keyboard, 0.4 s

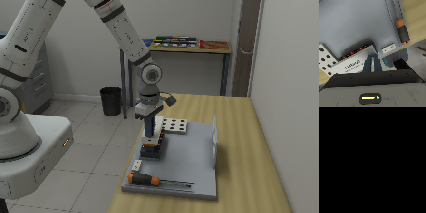R -34 509 872, 0 100 0, -50 0 -86, 7. Base. Camera 1440, 0 42 91, 100 0 0

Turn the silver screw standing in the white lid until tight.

> e47 x3
